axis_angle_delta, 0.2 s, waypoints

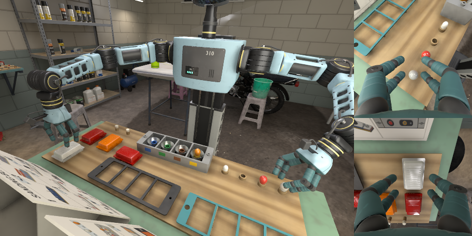R 585 -365 85, 0 0 -100, 1 -100 0, 63, tips 19 -40 131, 19 40 131, -19 40 131, -19 -40 131. L 395 394 68, 34 -52 -79, -84 -54 0, 33, tips 19 24 131, 19 -25 131, -19 -25 131, -19 25 131. Base. Camera 878 236 464, -81 -37 -47, -43 90 4

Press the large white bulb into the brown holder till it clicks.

right position: 0.0 0.0 0.0; rotation: 0.99 0.12 0.06 0.1; gripper: 6.3; thumb: 0.0 0.0 0.0; index: 0.0 0.0 0.0; middle: 0.0 0.0 0.0; ring: 0.0 0.0 0.0
left position: 0.0 0.1 -1.4; rotation: 0.78 -0.08 -0.62 0.3; gripper: 3.3; index: 0.0 0.0 0.0; middle: 0.0 0.0 -0.1; ring: 0.0 0.0 0.0
base: 0.0 0.1 0.0
